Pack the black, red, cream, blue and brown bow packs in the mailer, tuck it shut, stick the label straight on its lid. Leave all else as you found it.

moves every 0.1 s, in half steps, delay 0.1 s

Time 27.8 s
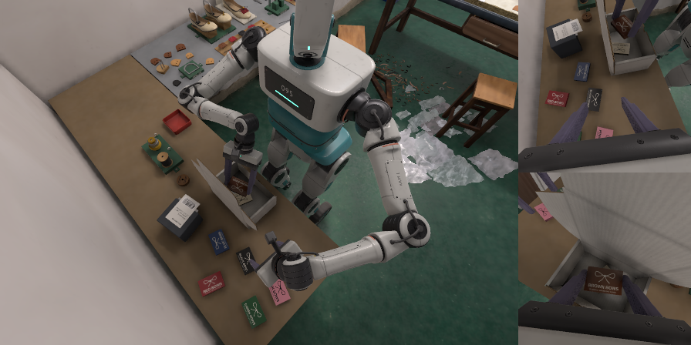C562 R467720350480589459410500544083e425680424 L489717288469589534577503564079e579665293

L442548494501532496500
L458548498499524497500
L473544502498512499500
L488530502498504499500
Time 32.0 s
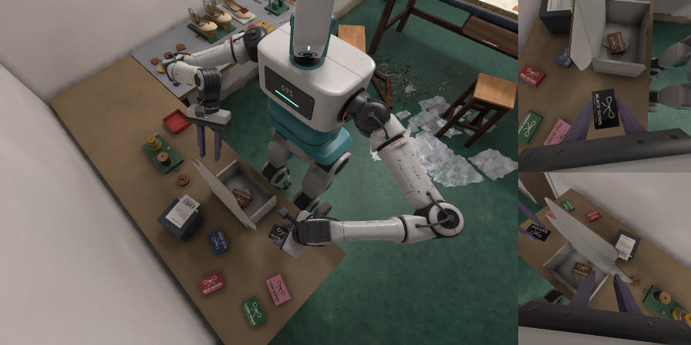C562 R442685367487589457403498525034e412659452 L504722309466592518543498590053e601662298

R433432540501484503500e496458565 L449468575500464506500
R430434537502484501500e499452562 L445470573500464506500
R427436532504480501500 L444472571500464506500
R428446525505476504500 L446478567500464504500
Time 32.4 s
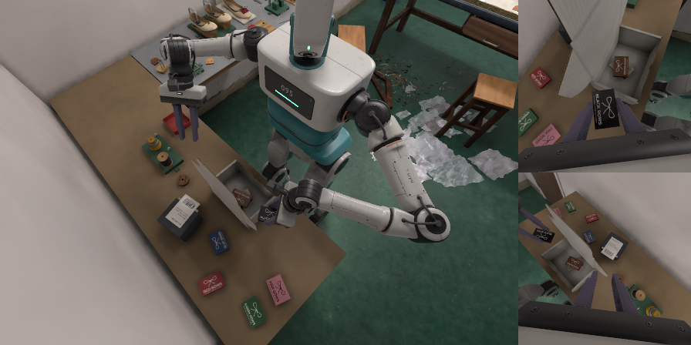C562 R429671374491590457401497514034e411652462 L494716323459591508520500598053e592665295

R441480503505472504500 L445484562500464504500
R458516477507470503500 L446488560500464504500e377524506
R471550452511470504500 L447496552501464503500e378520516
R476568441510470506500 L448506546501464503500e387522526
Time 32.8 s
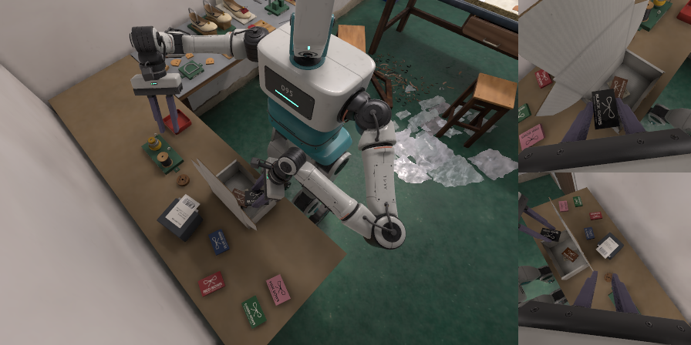C562 R416666375499591459400496493034e411650462 L481712338456590496493501600053e567671294

R463564447510472508500 L452516541501466503500
R449550461509474510500 L456524534502468501500
R451532472507478509500 L466530525502476501500
R458518481506484507500 L478530517502484501500
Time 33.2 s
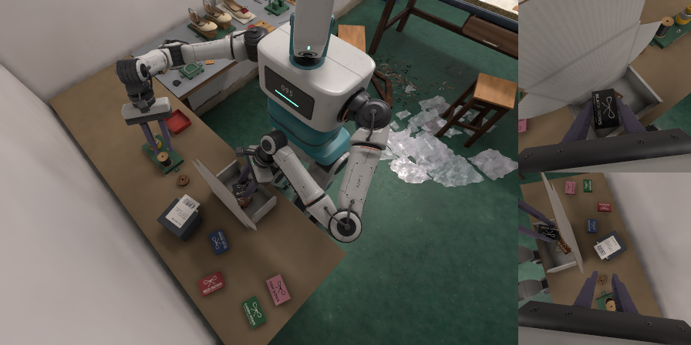C562 R408679364502595467405492471034e411653451 L471715347457589485467501594053e544677301

R473508492502490505500 L490522509502492501500
R486504497501496503500 L496512505
hold
hold
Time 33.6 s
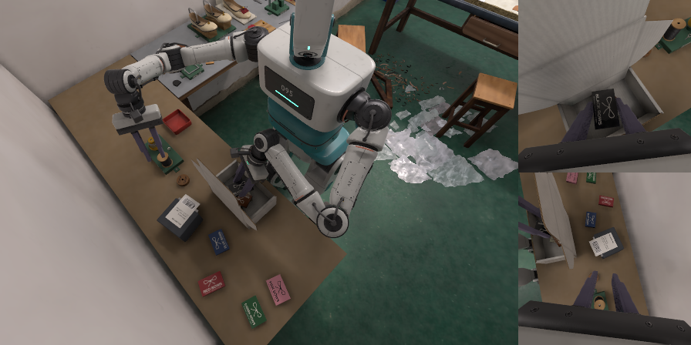C562 R401682362502596471408491463034e411652447 L467720349459589482460500592053e540680304

hold
R500500500 L494528498
L491558496500498500500
L490572494
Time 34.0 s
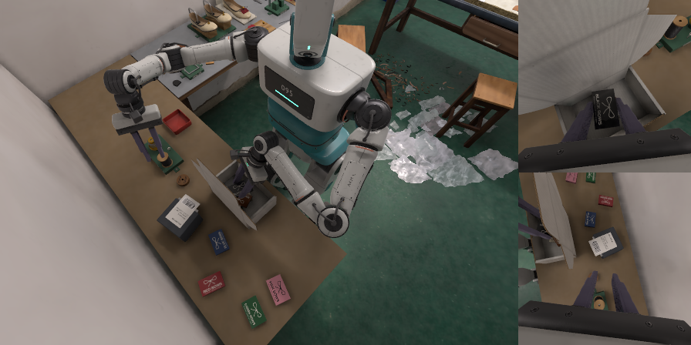C562 R401682362502596471408490463034e412652447 L467725349459589482460500592053e541681305

L489570496
L493556497
L496536499500500500515
L500518500
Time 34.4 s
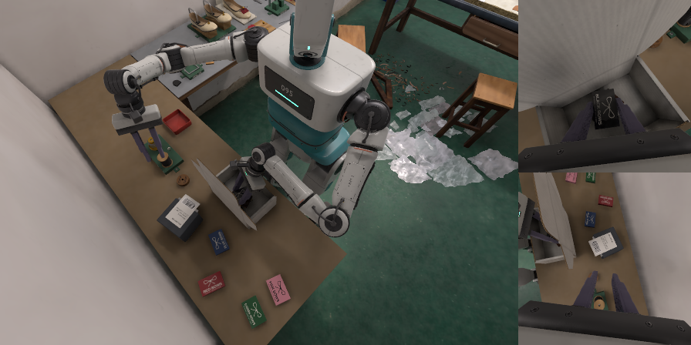C562 R401682362502596471408490463034e411652447 L465738348459589482459500591053e544687307

hold
hold
hold
hold
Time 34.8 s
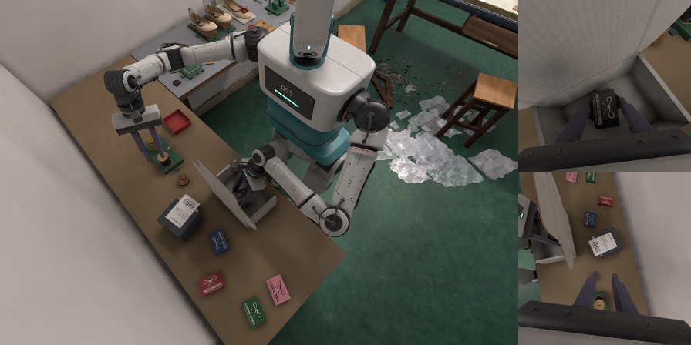C562 R401682362502596471408490463034e412652447 L465740348459589482459500591068e545688307

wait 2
L506468500
L513436499500500500510
L525418491
L535412477e512454468
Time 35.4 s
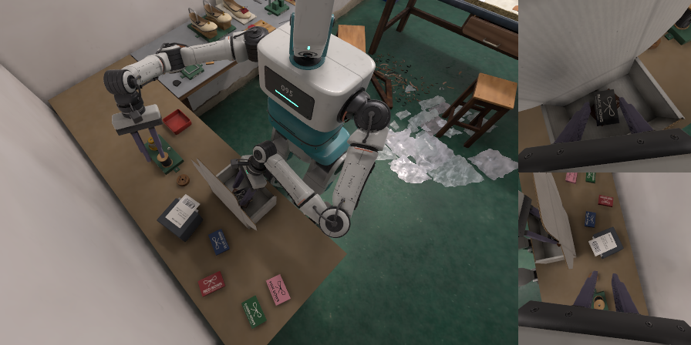C562 R401682362502596471408490463034e411652447 L466733348459589482459500591068e544685306

L544416459
L552424445500500500500
L556438434
L559450426
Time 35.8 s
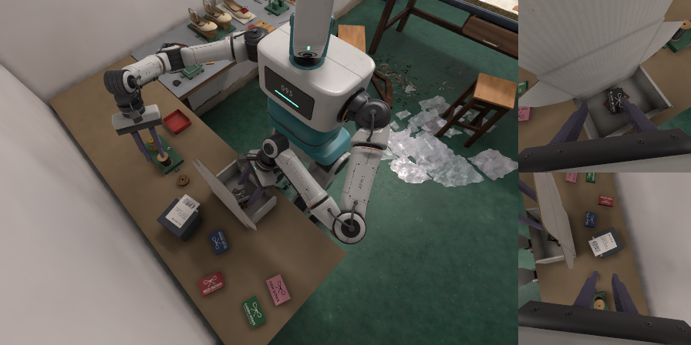C562 R401682362502596470408491463034e412652447 L477712338458589482460499591078e557673296

L559460420498500499500
L558466418497500501500
L555470414
L552472411
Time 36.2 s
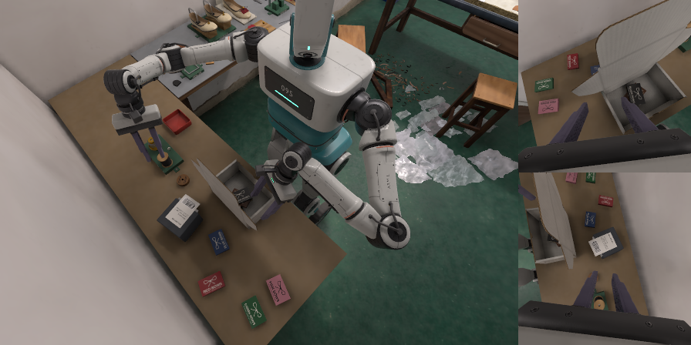C562 R401682362502596470408491463034e411652447 L489705323458589481460500592078e575667293

L544472405500498500500
L530472402
L509470400499500502500
L488470401497500503500
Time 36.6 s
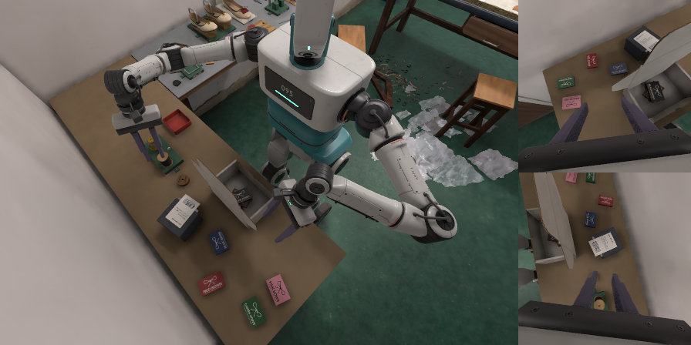C562 R401682362502596470408490463034e411652447 L499698302457589481459499591078e597659296

L460476409
L435482421497498501500e439506480
L417496433497498503500
L411510443
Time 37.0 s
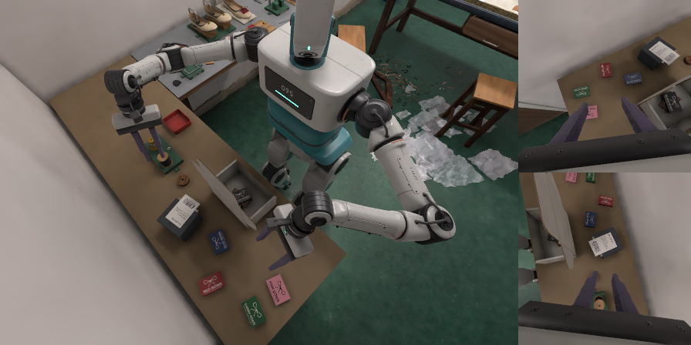C562 R401682362502596471408490463034e412652447 L491693282456588481459499591078e592659294

L407530457
L407546468499500504500
L413562481
L418572489497498503500
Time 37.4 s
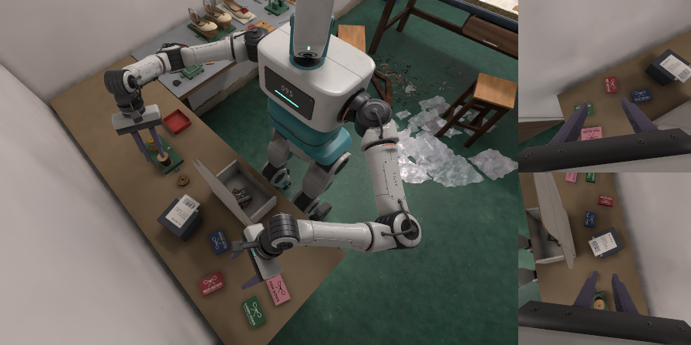C562 R401682362502596471408490463034e412652447 L469700271454587481459499591078e569664292

L422578497
L426582501
L435584502
L444580501
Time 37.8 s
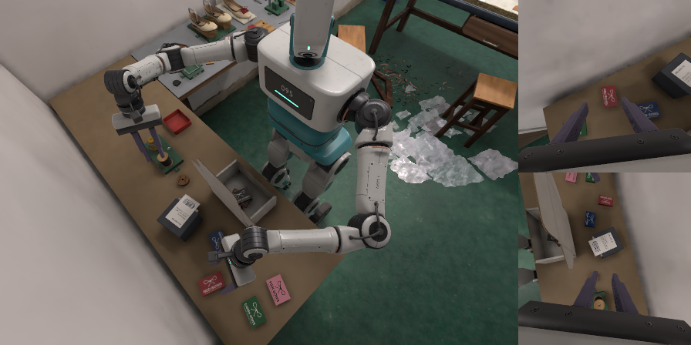C562 R401682362502596471408490463034e412652447 L455715270454586479459500591078e559670294

L459566501
L474550501
L485530500
L493514502499500502500
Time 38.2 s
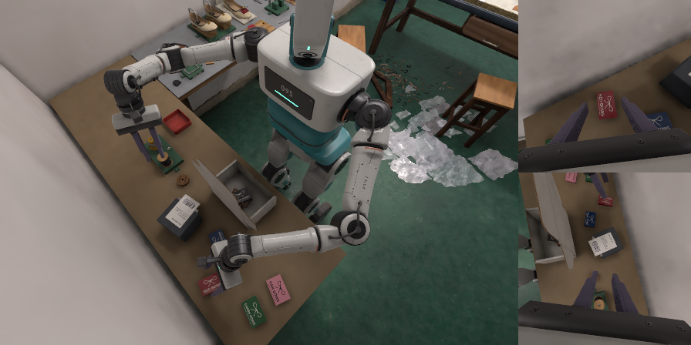C562 R401682362502596471408490463034e412652447 L445729269454586479459500591078e550675298

hold
L499502502
hold
hold
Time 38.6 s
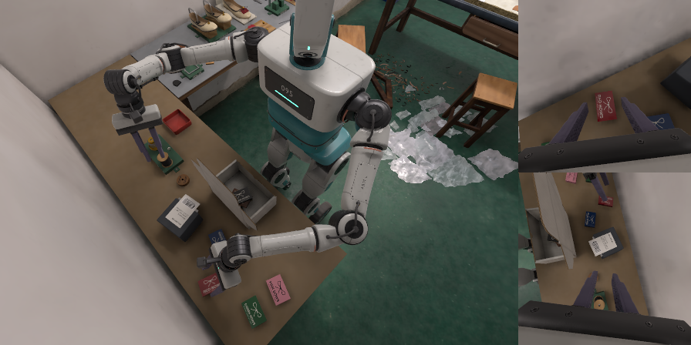C562 R401682362502596471408490463034e412652447 L445731269453586479459500591078e550676299

L493522497
L488544493
L488552493
L490548494
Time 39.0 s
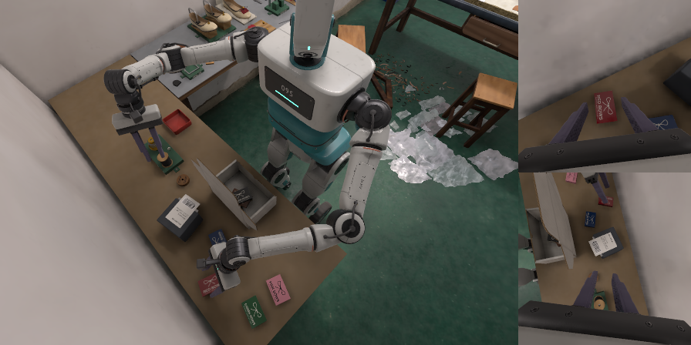C562 R401682362502596471408490463034e412652447 L443736269453586479459500591078e548677300

L494540498
L498530499
L500518500
hold
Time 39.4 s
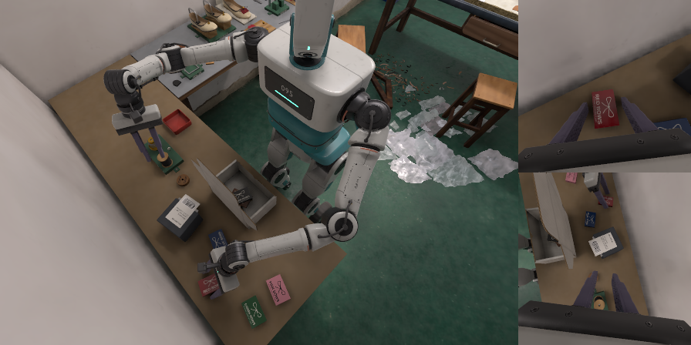C562 R401682362502596471408490463034e411652447 L442745268453586479459500591078e545681302

hold
L500500500500500500472
hold
hold
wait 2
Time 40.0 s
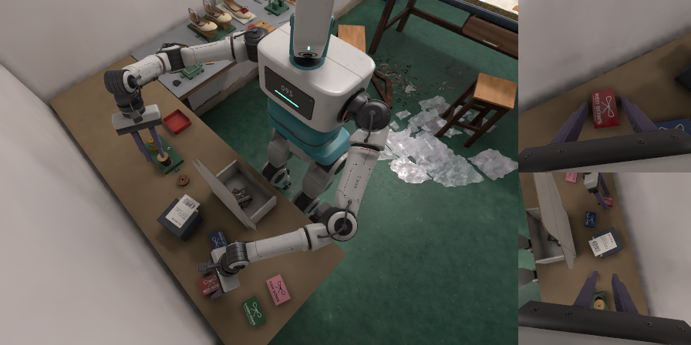C562 R401682362502596471408490463034e411652447 L442745268453586479459500591077e545681302

hold
hold
hold
L506468502
L515436506
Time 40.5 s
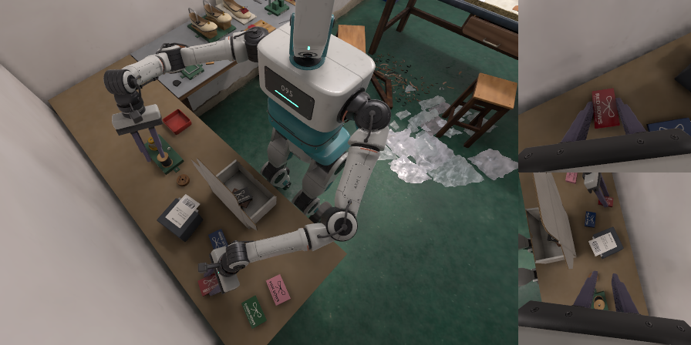C562 R401682362502596471408490463034e411652447 L442745268453586479459500591053e545681302

L529416514
L539412522501500498500
L546410525503500497500
L554412528
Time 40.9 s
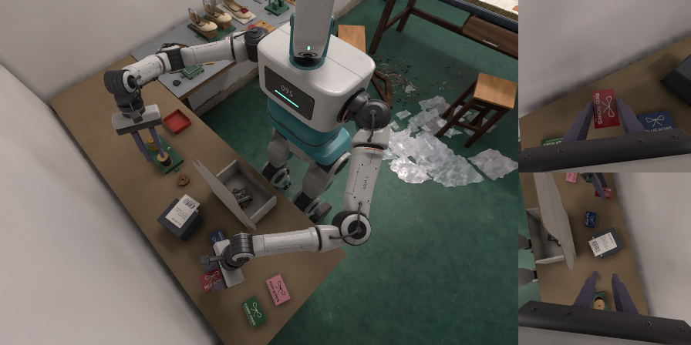C562 R401682362502596471408490463034e412652447 L447729271453586478458500591053e553675298

L557414529503498497500
L558418532
L560418532503500497500
L561420535
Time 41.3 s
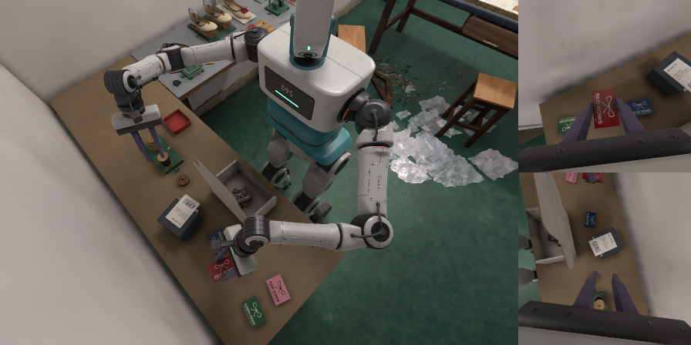C562 R401682362502596471408491463034e412652447 L461707278455587479457499590053e566667293

L562422539502500494500
L562428546
L562434555504500495500
L563442564
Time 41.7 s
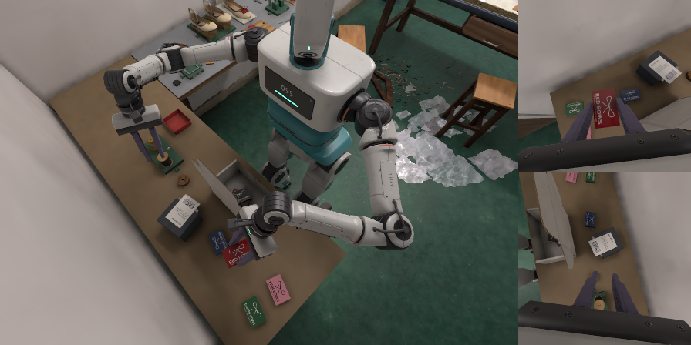C562 R401682362502596471408491463034e412652447 L473693286456588480457500590053e572662291

L559454573504500495500
L555468584502500494500
L547488594502502494500
L537508598502502494500
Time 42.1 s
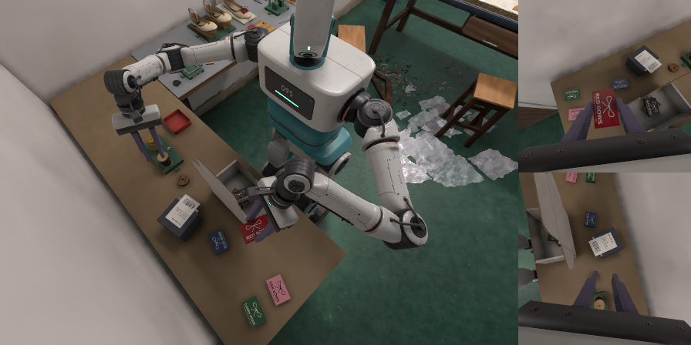C562 R401682362502596471408491463034e411652447 L487682304459589481457500590053e576657291

L527522601e470496499
L516534601503502497500e463482501
L502544598e448488501
L489550594e429488505
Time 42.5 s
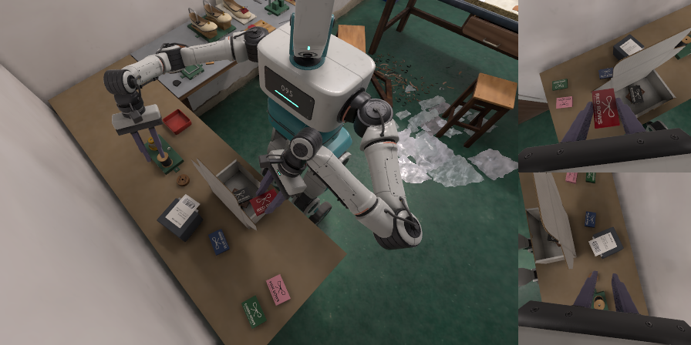C562 R401682362502596471408490463034e411652447 L492687326461590481458500591053e568655291

L470558581499502502500e419504509
L453562565499502504500
L437566551498502506500
L429568539496502509500
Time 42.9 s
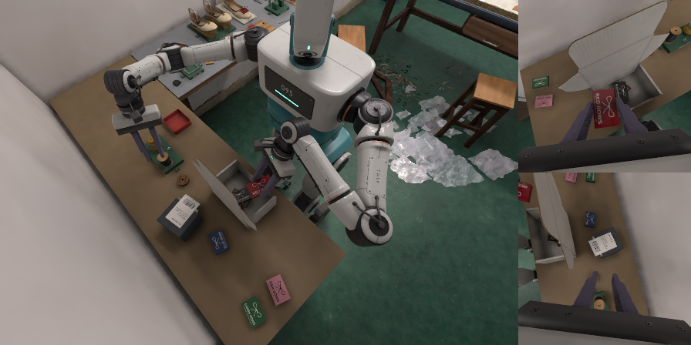C562 R401682362502596471408490463034e412652447 L486699341460590481458501591053e554657293

L430568531498502510500
L439564523499502508500
L455554517500500506500
L470542510499500504500
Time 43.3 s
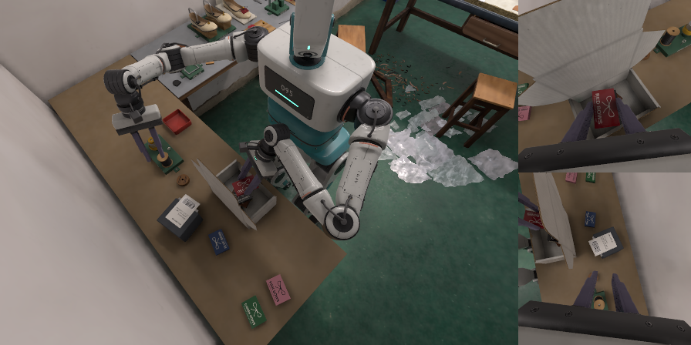C562 R401682362502596471408490463034e412652447 L471714348455587480459500591053e541666299

L486526503
L496512500
hold
L501502498
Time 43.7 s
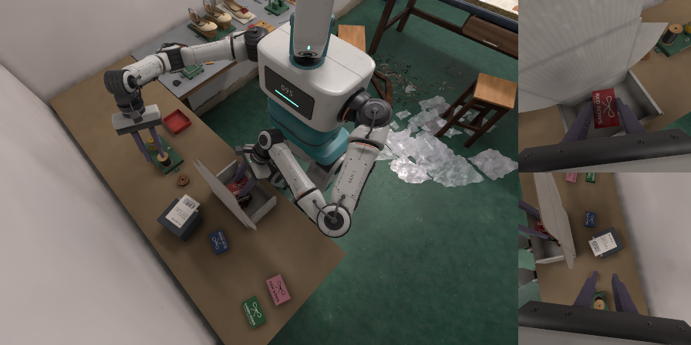C562 R401682362502596471408490463034e412652447 L467720349453586479459500591053e539670301

hold
hold
L494524498
L489550496
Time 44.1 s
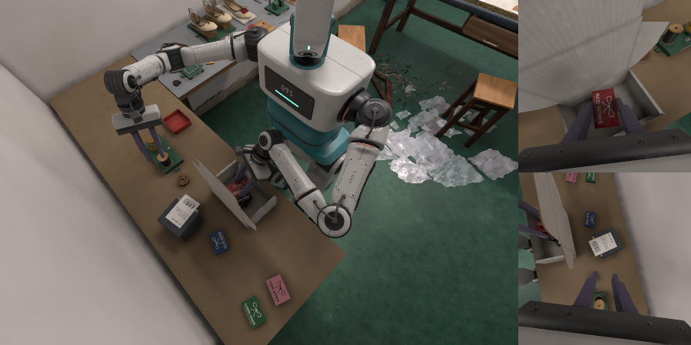C562 R401682362502596471408490463034e412652447 L467720349453586479459500591053e540670301

L487562495501500503500e512524503
L489560496
L494548498
L498532499500500500515
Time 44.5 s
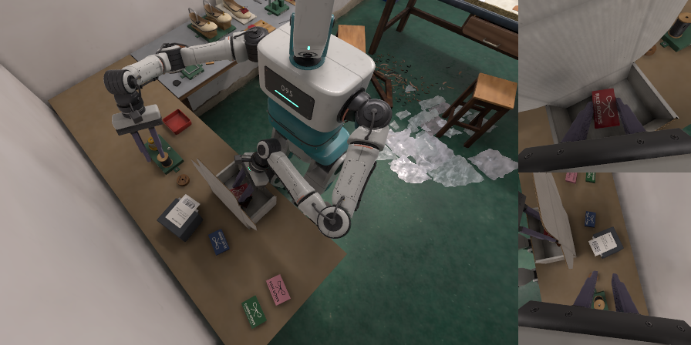C562 R401682362502596471408490463034e412652447 L465733348453586479459500591053e541676302

L500516500
L500504500
hold
hold
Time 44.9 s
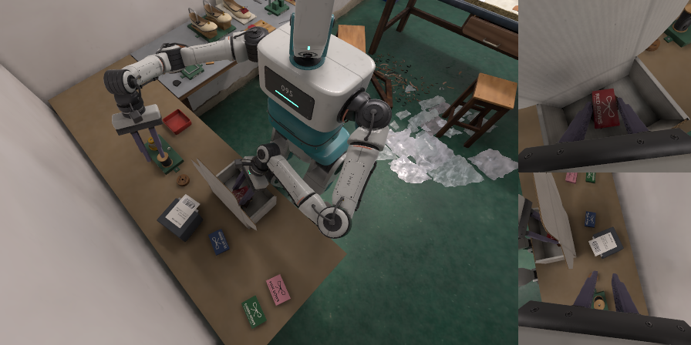C562 R401682362502596471408490463034e412652447 L465737348453586479459500591069e542678302

hold
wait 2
L506470502
L512438507500502500515
L519418507499506497500
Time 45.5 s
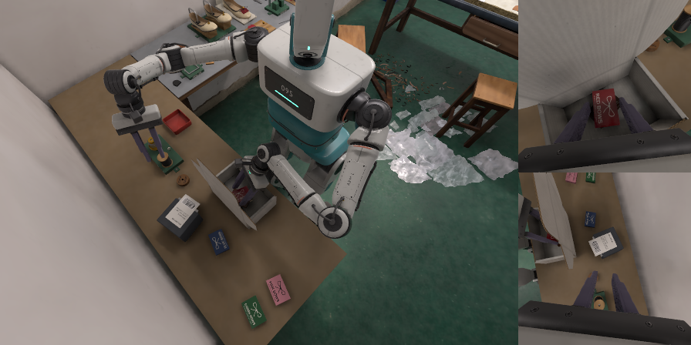C562 R401682362502596471408490463034e412652447 L465734348453586479459500591068e542677302

L524406505499508497500e493446484
L532402502500512496500
L537404498500516494500
L542408491500520494500
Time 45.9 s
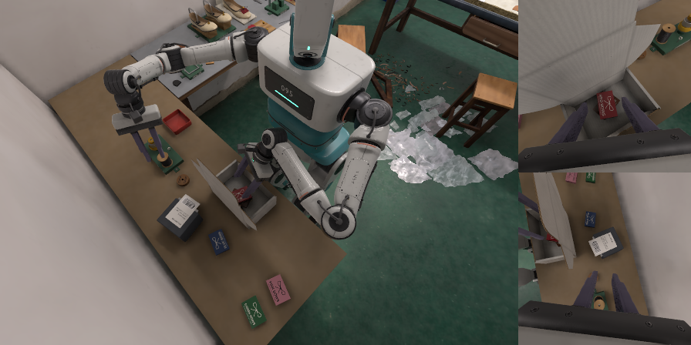C562 R401682362502596471408490463034e412652447 L471712349453587483467501594083e543663297

L546412482498526493500
L543422461498530493500
L537432444500532494500
L525444426500532496500
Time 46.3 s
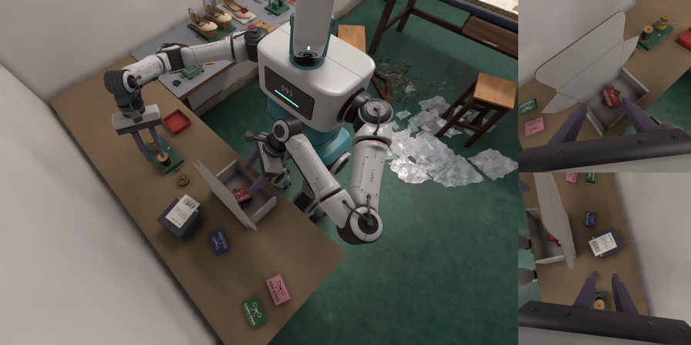C562 R401682362502596470408490463034e411652447 L480695345454588490484503599083e553654293

L515458413499532497500
L505470405501530498500
L498478400500526500500
L493484398497524501500
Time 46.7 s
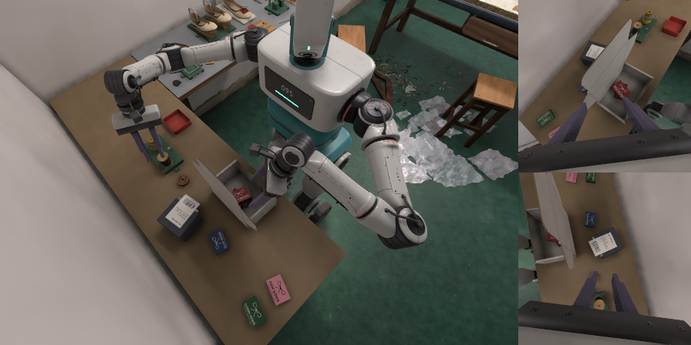C562 R401682362502596470408490463034e411652447 L484685327455589502508502600083e575652290

L488488401499524504500
L485496402499524504500
L483502401499526504500
L475512406499528502500
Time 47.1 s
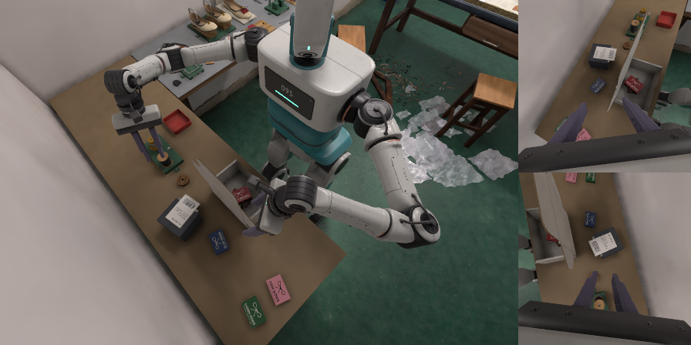C562 R401682362502596470408490463034e411652447 L482682305455589510526502597083e581653291

L465524415499530502500
L456540437500532504500
L447556464500534504500
L441568496500532504500
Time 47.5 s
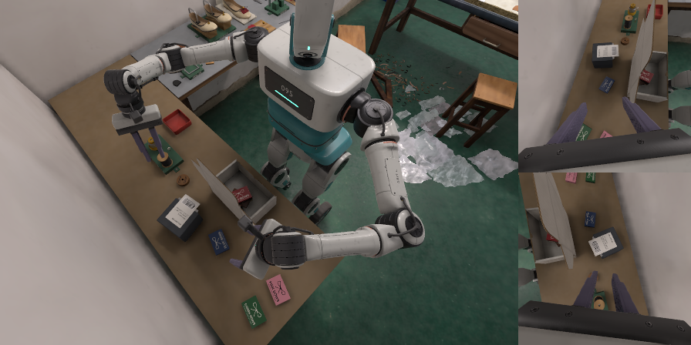C562 R401682362502596471408490463034e411652447 L475687287456587522548501588083e572656291

L439576523501528503500
L443580540501524503500
L447578548501522503500
L449578549502520501500
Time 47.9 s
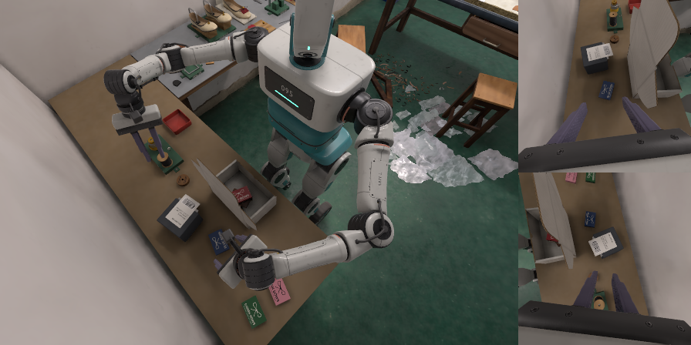C562 R401682362502596471408490463034e412652447 L462703290461586534566501575083e558662293

L451578549502520501500
L456576545503518503500
L461570538501514503500
L474558528500508500500
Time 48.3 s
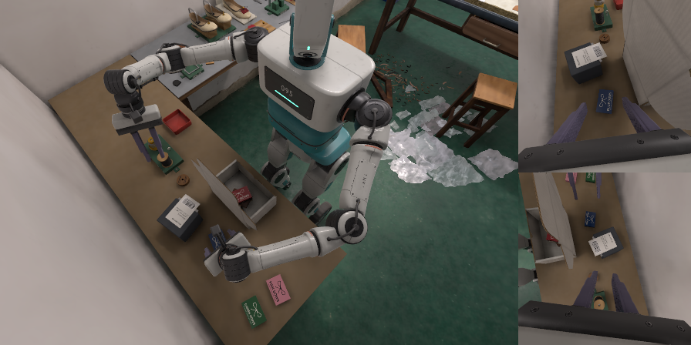C562 R401682362502596471408490463034e412652447 L452720300466584541577500564083e545669298

L483542517500504500500
L493526508
L497512503
hold
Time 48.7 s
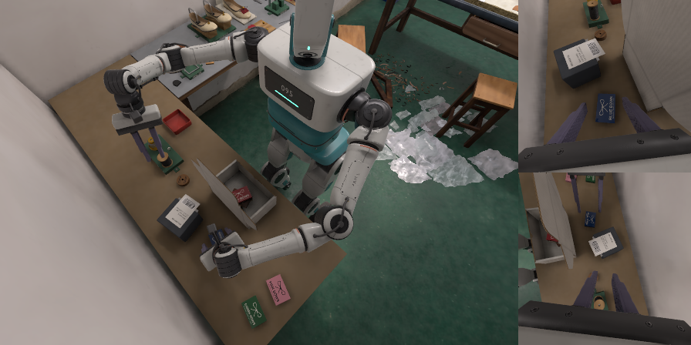C562 R401682362502596471408490463034e412652447 L447730305468584543580500560083e540673301

L500500500
L500500500
hold
L500504500
L498522506
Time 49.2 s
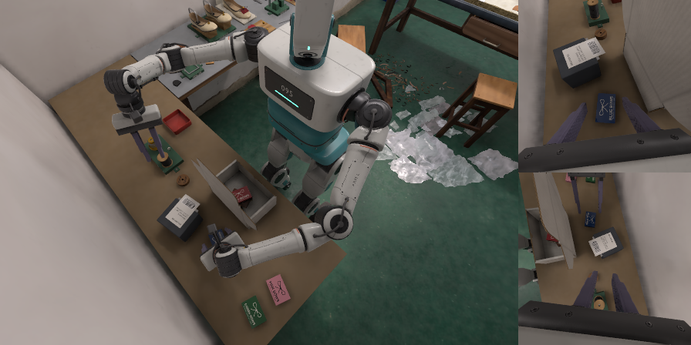C562 R401682362502596471408490463034e412652447 L447731305467584543580500560083e540673301

L494544509
L494552509
L496548505
L499538504
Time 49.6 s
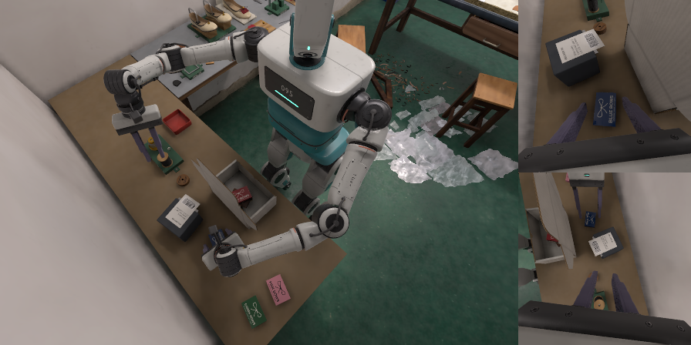C562 R401682362502596471408490463034e412652447 L446740306468584543580500560083e539676303

L499530502
L500516500
hold
L500500500
